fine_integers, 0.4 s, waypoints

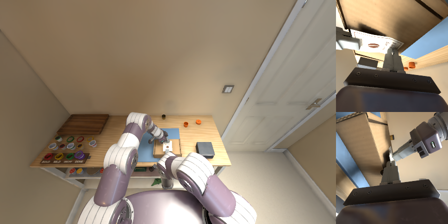R 455 4 89, 99 1 -16, 16 0 99, 0. L 543 0 92, 13 -48 -87, 96 26 0, 5. Base. Camera 26 1 908, 73 0 -69, 0 -100 0
45505,423,8864,13240,13341,11395,43,54270,-9,9208,16326,21411,-4391,462,0,0,0

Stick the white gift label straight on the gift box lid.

43843,297,9653,13167,13635,11510,843,54264,10,9144,16321,21420,-4393,733,-16,-16,0
